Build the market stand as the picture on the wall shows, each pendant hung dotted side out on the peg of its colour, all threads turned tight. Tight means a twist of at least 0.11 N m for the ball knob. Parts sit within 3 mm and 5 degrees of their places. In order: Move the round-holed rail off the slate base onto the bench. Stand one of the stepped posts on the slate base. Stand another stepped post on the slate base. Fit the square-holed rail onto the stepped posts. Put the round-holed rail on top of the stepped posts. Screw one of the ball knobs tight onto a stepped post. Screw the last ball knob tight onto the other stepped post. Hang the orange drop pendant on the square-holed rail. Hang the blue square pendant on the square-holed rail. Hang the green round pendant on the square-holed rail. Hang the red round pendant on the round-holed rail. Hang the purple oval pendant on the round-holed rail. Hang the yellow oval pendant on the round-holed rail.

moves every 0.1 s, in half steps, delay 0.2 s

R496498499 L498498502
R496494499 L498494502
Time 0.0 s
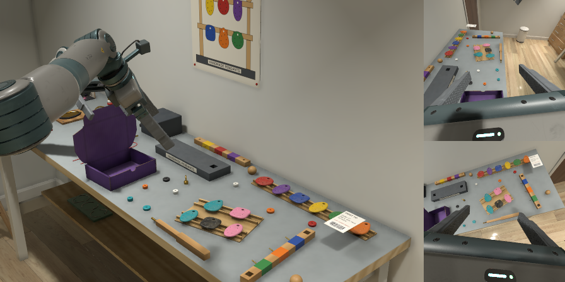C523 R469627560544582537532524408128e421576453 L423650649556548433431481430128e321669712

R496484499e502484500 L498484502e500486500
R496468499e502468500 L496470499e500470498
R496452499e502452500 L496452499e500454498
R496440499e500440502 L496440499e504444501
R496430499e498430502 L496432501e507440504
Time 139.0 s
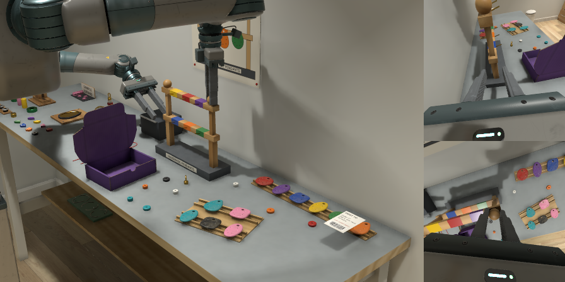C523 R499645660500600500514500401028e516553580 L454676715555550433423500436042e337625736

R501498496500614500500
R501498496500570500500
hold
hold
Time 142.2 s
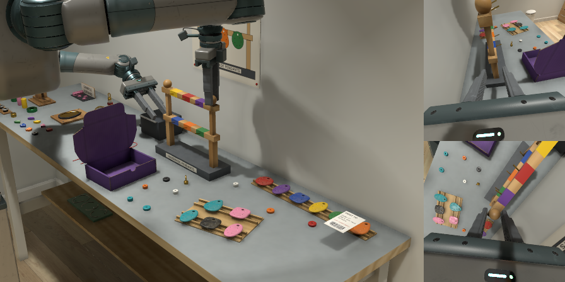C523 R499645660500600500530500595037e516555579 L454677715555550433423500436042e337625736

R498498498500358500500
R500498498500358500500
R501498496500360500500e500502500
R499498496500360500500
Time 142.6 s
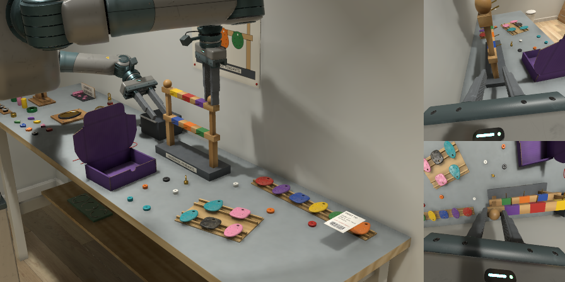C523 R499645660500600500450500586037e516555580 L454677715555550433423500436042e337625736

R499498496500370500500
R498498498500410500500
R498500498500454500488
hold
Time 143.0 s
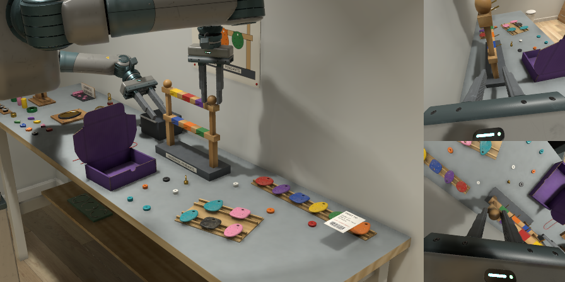C523 R499645660500600500403500525037e517556579 L454677715555550433423500436042e337625736

R498500498500496500500
hold
hold
hold
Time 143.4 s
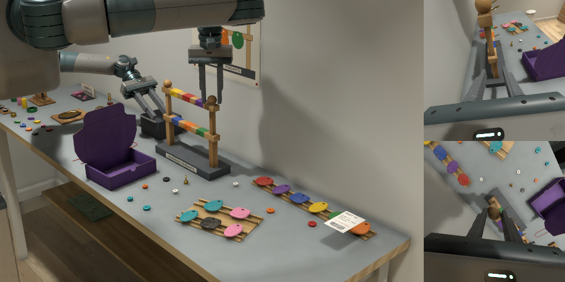C523 R499646660500600500401500513036e517556579 L454677715555550433423500436042e337625736

R499498496500512500500
R499498496500552500494
R499498496500598500500e499498504
R501498496500628500500
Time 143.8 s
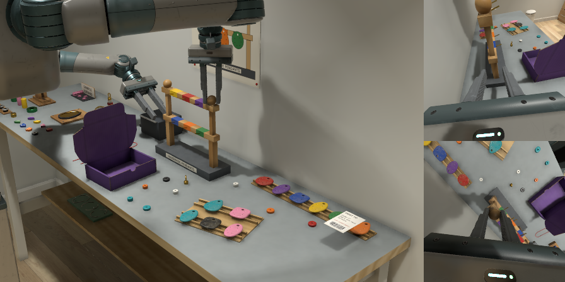C523 R499646660500600500401500516029e516556579 L454677715555550433423500436042e337625736

R500498498500640500500
R500498498500644498500e499500504
R499498496500646498500 Le506504501
R499498496500646498500e499496506
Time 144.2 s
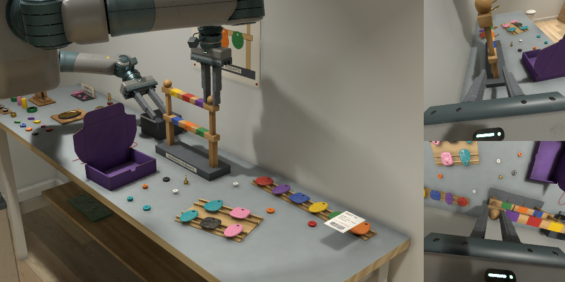C523 R499646660500600500437500577029e516556579 L454677715555550433423500436042e337624736

R499498496500644500500 Le504506501
R499496496500644500500e499496504
R499498496500646500500 Le504508501
R498496498502646500500e500496502
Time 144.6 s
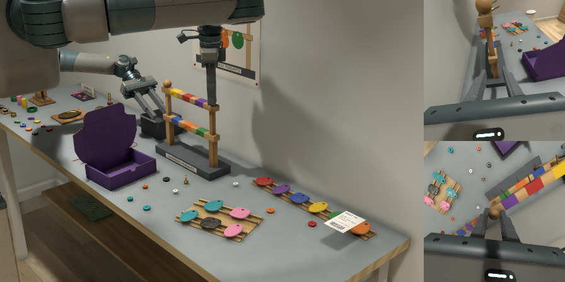C523 R499646660501600500517500599029e516555579 L454677715555550433423500436042e337624736

R498498498502646500500
R498496498500644498500
R498498498500644498500e497496505
R499498496500644498500 Le506506501
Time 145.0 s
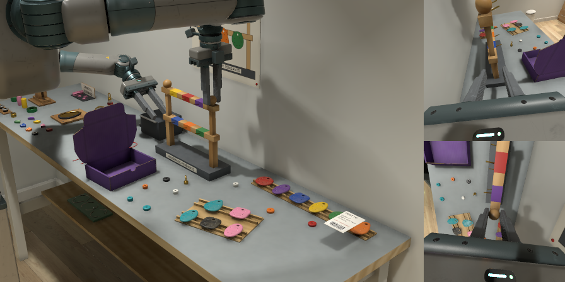C523 R499646660500600500585500552029e516555579 L454676715555550433423500436042e337624736

R498498498502646498500
R498496498502646500500
R501498496500646500500
R501498496500646500500
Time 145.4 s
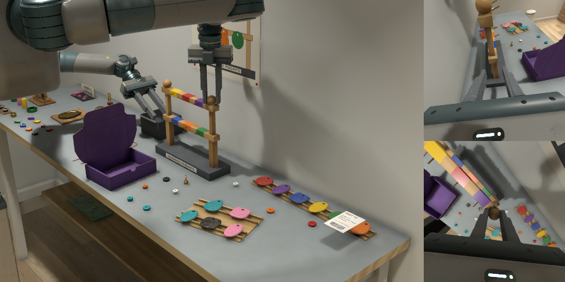C523 R499646660501600500595499470029e516554580 L454676715555550433423500436042e337625736

R499496496500646500500
R499496496500644498500
R499496496500644498500e499498504
R499496496500644498500
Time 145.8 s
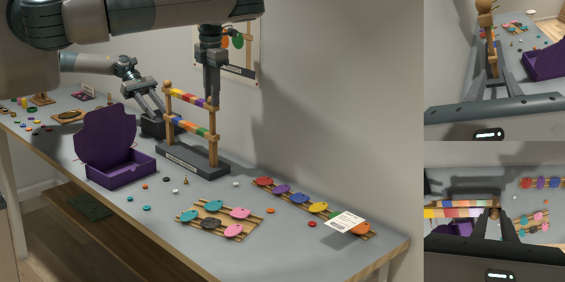C523 R499646660500600500540500408029e516554580 L454677715555550433423500436042e337625736

R498496498500646500500e498494508
R498496498500640500500
R498496498500604500500
hold
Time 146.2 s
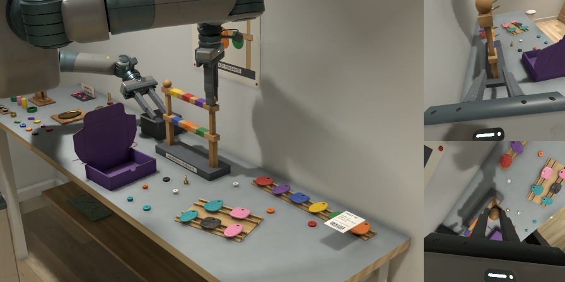C523 R499646660500600500458500409029e516553580 L454676715555550433423500436042e337624736

R499498496
hold
hold
R499498496500500500510
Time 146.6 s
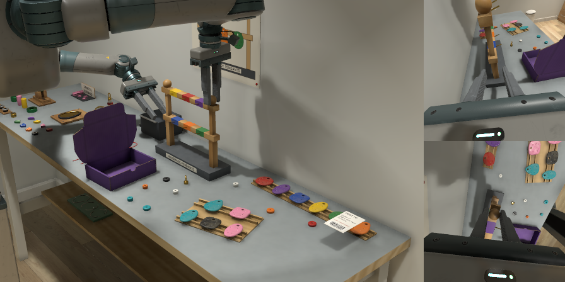C523 R499646660500600500429500429029e516553580 L454677715555550433423500436042e337624735

R499498496500500500508
hold
hold
R498498498500496500500
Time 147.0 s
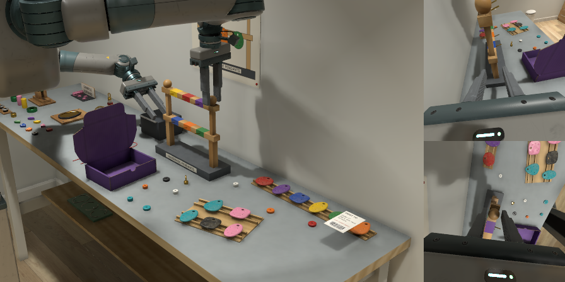C523 R499645660500600500429500429037e516553580 L454677715555550433423500436042e337624735

R498498498500458500500
R498498498500412500500
R499498496500376500500
R501498496500360500500
R501498496500356500500e500502502
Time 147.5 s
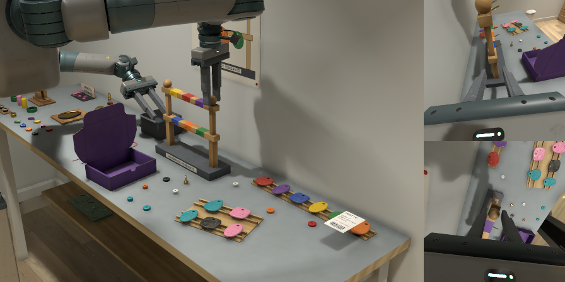C523 R499645660500600500445500416037e516553580 L454677715555550433423500436042e337624735

R498498498500354500500
R498498498500354500500
R498498498500354500500
R498498498500356502500
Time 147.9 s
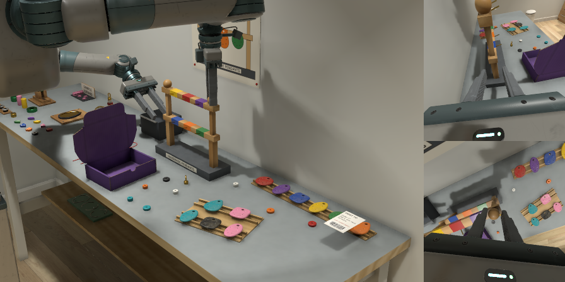C523 R500645660501600500525500403037e516554580 L454677715555550433423500436042e337624735

R498498498500356502500e500502502
R498498498500356500500
R501498496500354500500
R499498496500354500500
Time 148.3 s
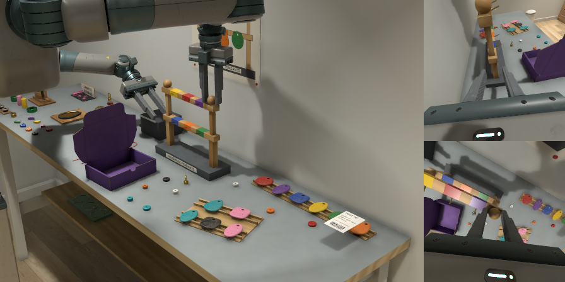C523 R499645660500600500589500455037e516554580 L454677715555550433423500436042e337624735

R499498496500356500500
R498498498500356500500e499500504 Le506502501
R498498498500356500500
R500498498500354500500
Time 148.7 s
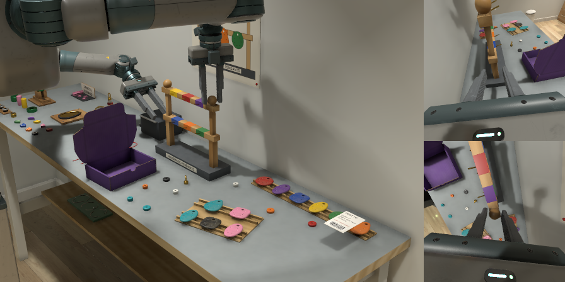C523 R499645660500600500593500537037e516555579 L454677715555550433423500436042e338623735

R498498498498354500500
R499498496498354500500
R499498496498356500500e499500506
R499498496500356502500
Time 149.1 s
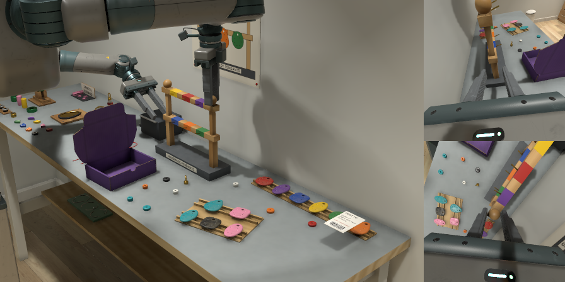C523 R499645660501600500533500594037e516555580 L454677715555550433423500436042e337623736

R500498498500356502500
R498500498500354502500
R498500498500354500500
R498498498500356500500e499500504 Le506502501
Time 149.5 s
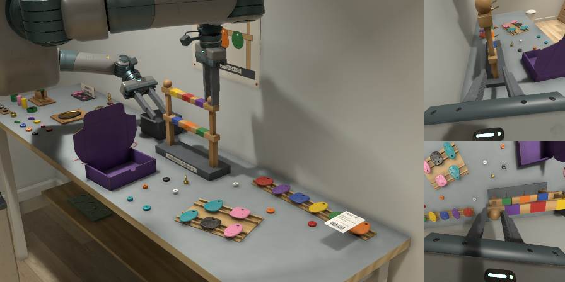C523 R499645660500600500451500587037e516555580 L454677715555550433423500436042e338623735

R499498496500390500500
R499498496500436500488
R499500496500474500500
R500500498500494500500
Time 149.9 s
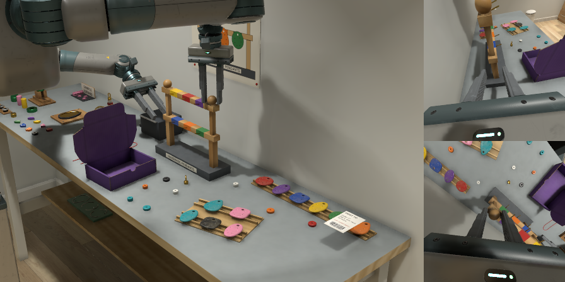C523 R499645660500600500403500524037e516555580 L454677715555550433423500436042e338623735

R500500498500532500500
R498500498500580498496
R498500498500620498500
R498500498500638498500e500502502
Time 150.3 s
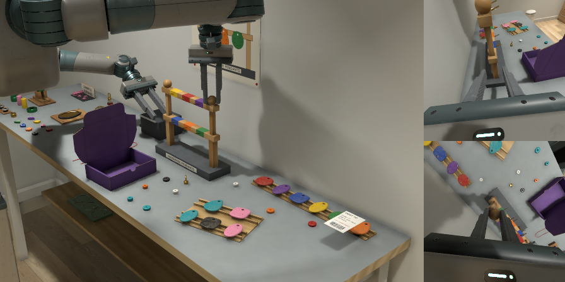C523 R499645660500600500401500517028e516555580 L454677715555550433423500436042e338623736

R499500496502644500500 Le504508499
R499500496502644500500e500500500
R499500496502646500500
R501498496500646500500
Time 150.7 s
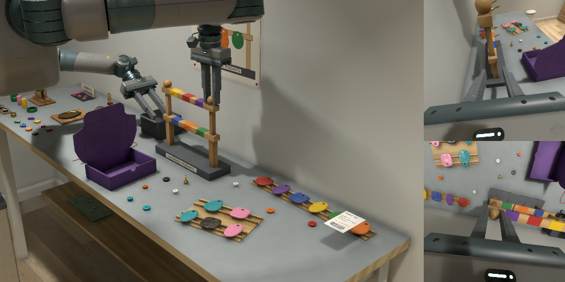C523 R499646660501600499439501579028e516555580 L454676715555550433423500436042e338623735

R500498498500646500500e499500504
R501498496500644500500
R499498496500644498500
R499498496500644498500e497498503
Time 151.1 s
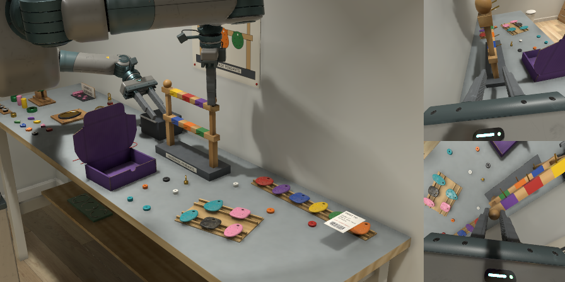C523 R499646660500600500519500598028e516555580 L454677715555550433423500436042e338623735

R499498496500646498500
R498498498500646500500
R498498498500646500500
R498498498502646500500
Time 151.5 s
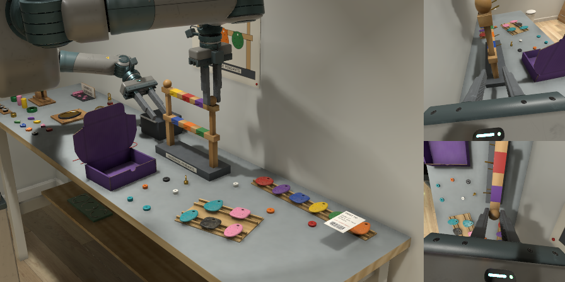C523 R499646660501600500586500550028e516554580 L454677715555550433423500436042e337624736

R499498496502644498500e499496506
R499498496502644498500
R498498498500644500500
R498498498500646500500
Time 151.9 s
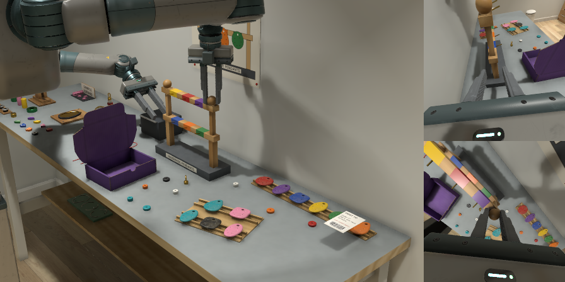C523 R499646660500600500595500468028e516555580 L454677715555550433423500436042e337624736

R498498498500646500500
R498498498500646498500e500500502
R499498496500646498500
R499498496500646498500e499496506
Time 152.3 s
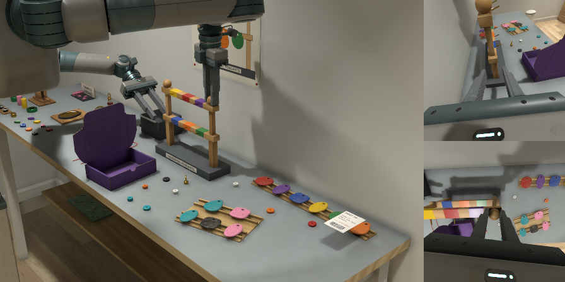C523 R499646660500600500538500408028e516554580 L454677715555550433423500436042e337624736

R499498496500644500500
R498498498500620500500
R498498498500574500500
hold
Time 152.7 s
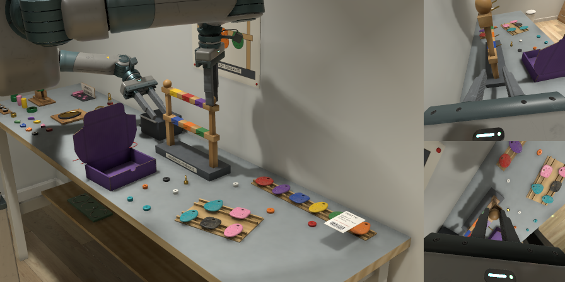C523 R499646660501600500455500411028e516554580 L454676715555550433423500436042e338623735

hold
hold
hold
R498498498500500500510
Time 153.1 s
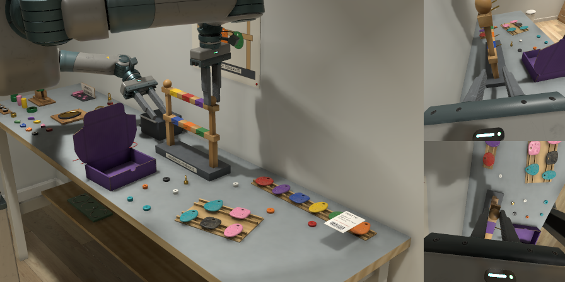C523 R499646660501600499429500429028e516554580 L454677715555550433423500436042e338623735

R498498498500500500509
R501498496500494500500
R501498496500454500500
R501498496500406500500e500502500
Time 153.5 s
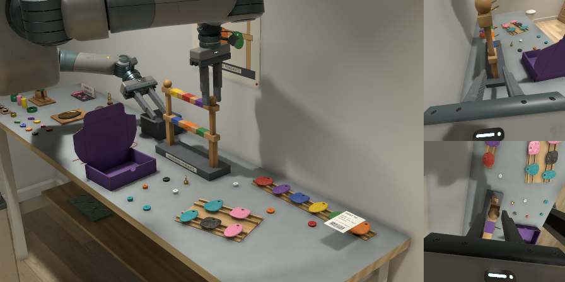C523 R499646660501600499429500429038e516554580 L454677715555550433423500436042e338623735

R498498498500372502500
R498498498500358502500
R498498498500354500500e497500503
R499498496500354500500
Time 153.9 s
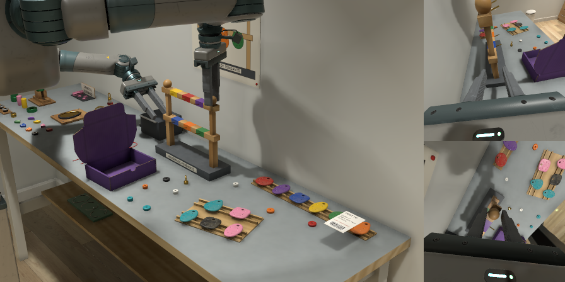C523 R499646660501600499464500407037e516554580 L454677715555550433423500436042e338623735

R499498496500354500500
R500496498500354500500
R500498498500352502500e499504504
R499500496500352502500
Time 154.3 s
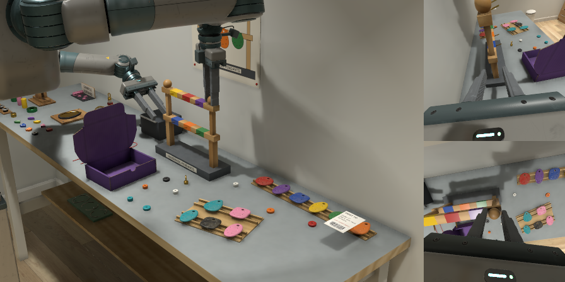C523 R499646660501600500547499412037e516554580 L454677715555550433423500436042e337625736

R499500496500354500500
R498500498500354500500
R498498498500354500500e499500506
R498498498500354500500
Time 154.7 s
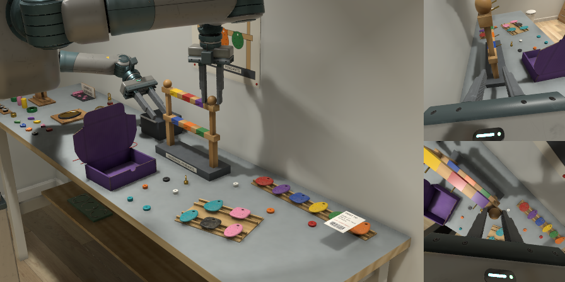C523 R499646660500600499598500479037e516554580 L454677715555550433423500436042e337624736

R498498498500354500500
R499498496500354500500
R501498496500354502500
R501498496498352502500e500504502
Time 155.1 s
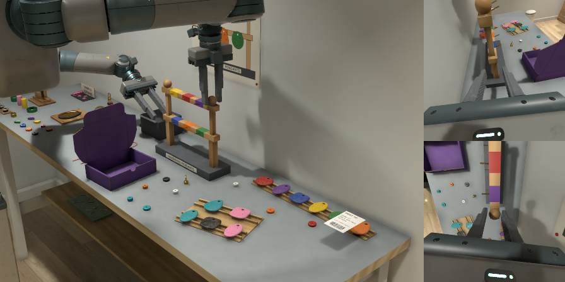C523 R499646660501600500580499560037e516554580 L454676715555550433423500436042e337624735

R498498498498352500500
R498498498500352500500
R497500497500354500500e499502504
R499498496500362500500
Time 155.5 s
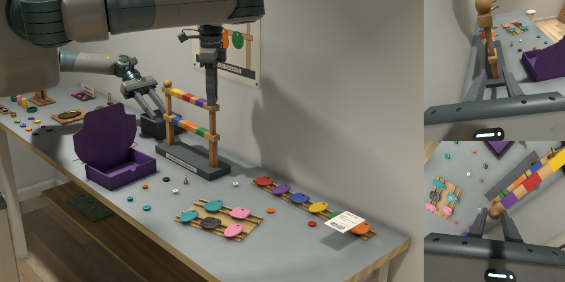C523 R500646660500600500506500600037e516555580 L454676715555550433423500436042e337623735

R499500496500402500500
R501500496500448500488
R500500498500482500500
hold
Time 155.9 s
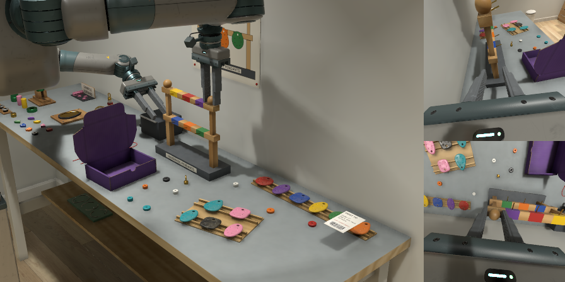C523 R499646660501600500434500575037e516555579 L454677715555550433423500436042e338623735

hold
R498498498500508500500
R498498498500548500494
R499498496500594500500
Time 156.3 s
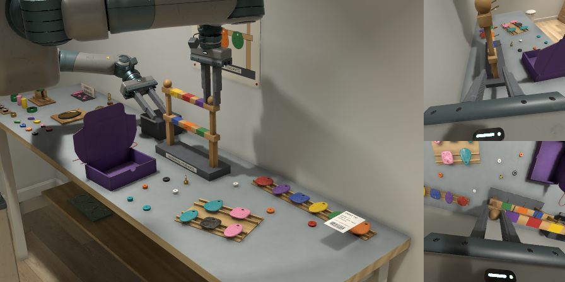C523 R500646660500600500428500569029e516555580 L454677715555550433423500436042e338623735

R499498496500628500500e499498504 Le506502501
R499498496500640500500
R499498496500644498500
R499498496500644498500
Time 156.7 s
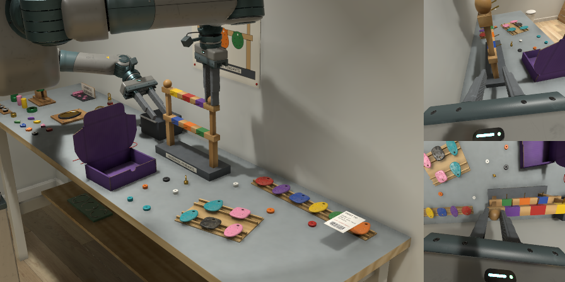C523 R499646660500600500463500593029e516555580 L454677715555550433423500436042e338623735

R499498496500646498500e500502502
R499498496502646500500
R499498496502646500500e499498504 Le506500499
R499498496500644500500
